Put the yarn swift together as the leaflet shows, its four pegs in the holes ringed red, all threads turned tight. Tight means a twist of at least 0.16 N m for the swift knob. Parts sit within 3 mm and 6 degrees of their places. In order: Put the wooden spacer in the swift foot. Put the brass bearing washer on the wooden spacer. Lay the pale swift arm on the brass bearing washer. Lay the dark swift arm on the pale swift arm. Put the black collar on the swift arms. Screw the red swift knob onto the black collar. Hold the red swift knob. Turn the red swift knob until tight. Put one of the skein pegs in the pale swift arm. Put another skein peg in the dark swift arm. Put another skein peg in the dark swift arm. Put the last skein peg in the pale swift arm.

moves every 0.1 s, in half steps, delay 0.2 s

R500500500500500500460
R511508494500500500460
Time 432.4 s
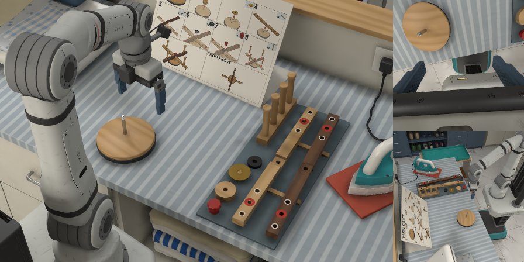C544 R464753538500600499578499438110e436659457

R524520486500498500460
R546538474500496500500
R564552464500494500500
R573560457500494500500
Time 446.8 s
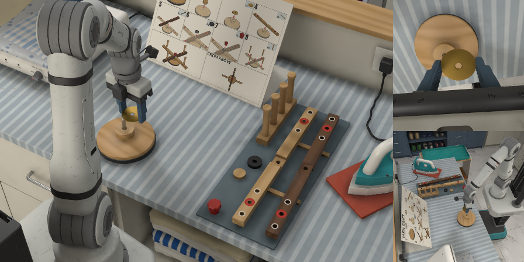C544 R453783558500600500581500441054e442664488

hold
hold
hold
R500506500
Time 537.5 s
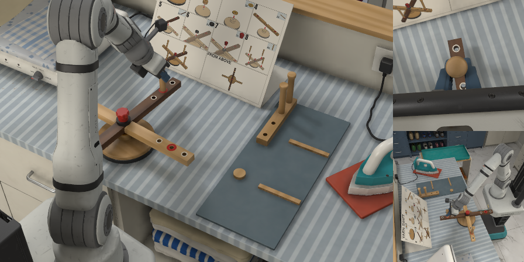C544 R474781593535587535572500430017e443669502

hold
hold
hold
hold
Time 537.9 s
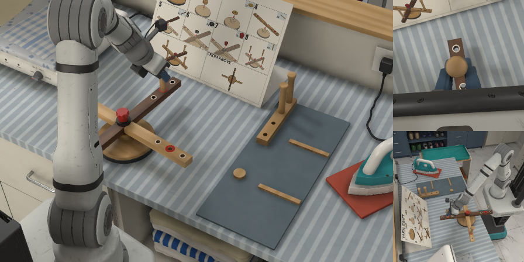C544 R474781592535587536572500430017e443669501

R500500500500500500529
hold
hold
hold
hold
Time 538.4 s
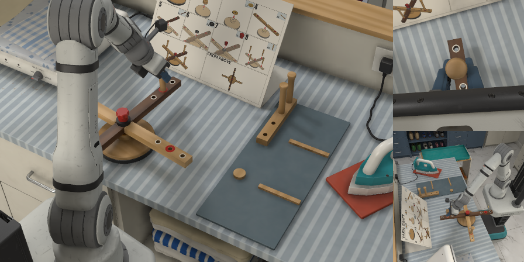C544 R474781593535587536572500430031e443669502

hold
R500494500
R497476500
R495450497
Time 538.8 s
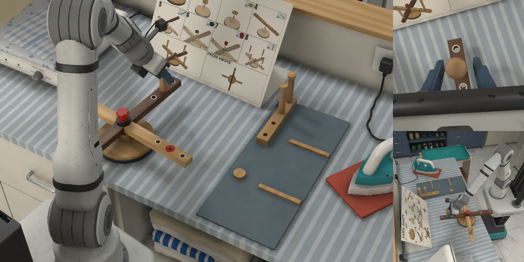C544 R474781592535587536572500430046e443669502

R492422493
R495404491
R501398489
R518414483
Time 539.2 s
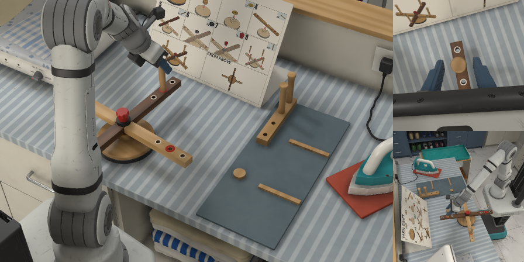C544 R473768592535587536572500430046e442666495

R554462478
R587508474
R603530472
R603532469
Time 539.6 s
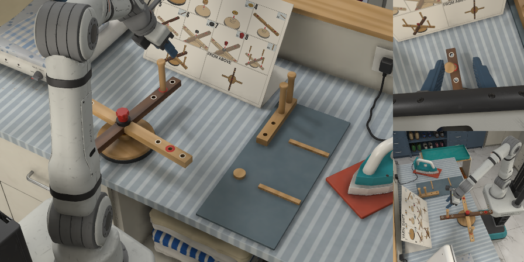C544 R480755588535587536572500430046e442663485

R602532467
R603532469
R603532469
R603530469
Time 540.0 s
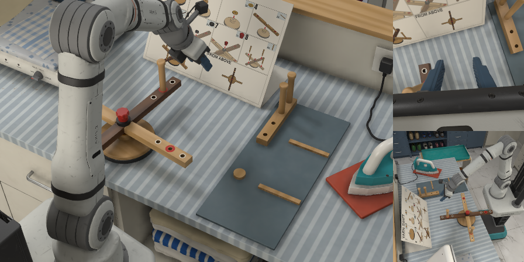C544 R502762582534587536572500430046e449664487

R603532469
R603532469500498500500
R600530469
R592526470
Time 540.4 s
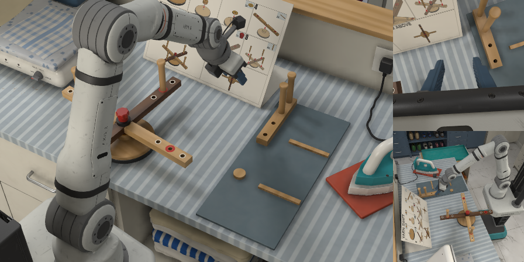C544 R524769576534587536572500431046e458667490

R571522477500500497500
R549516484
R525506493
R508502497
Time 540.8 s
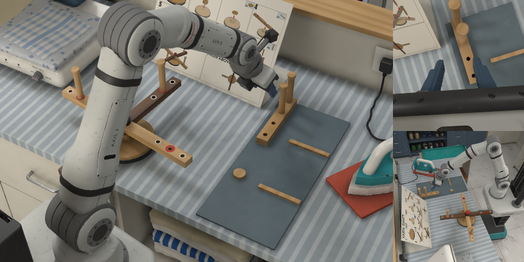C544 R542775570534587536573500431046e470671493

hold
hold
hold
R501502502
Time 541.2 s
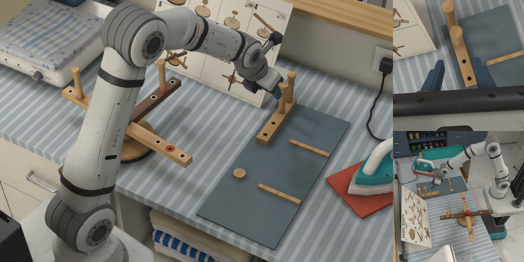C544 R543775570534587536573500431046e470671493

R510512510
R520526522
R532544533
R540554540
R536554535
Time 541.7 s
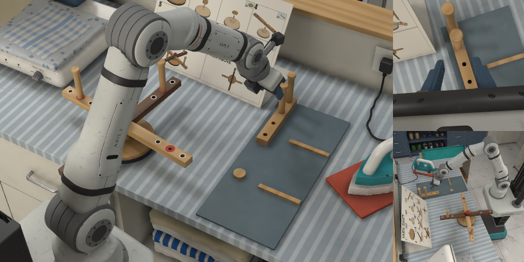C544 R545778572534587536573500431046e473673496

R528546529500500500500
R518538519
R513532513
R508518507
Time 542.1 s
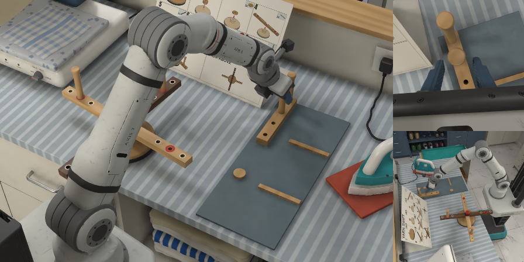C544 R552789580534587536573500431046e481682504

hold
R500498500
hold
R500500500500500500460
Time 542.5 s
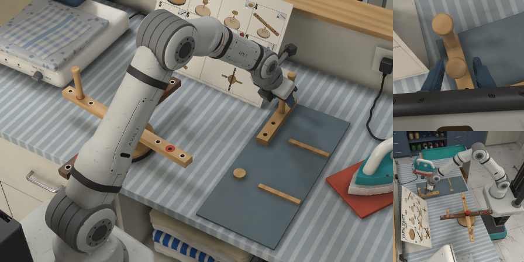C544 R554793581534587536573500431046e484685507

R500500500500500500460
R500500500500500500460
R500500500500500500461
hold
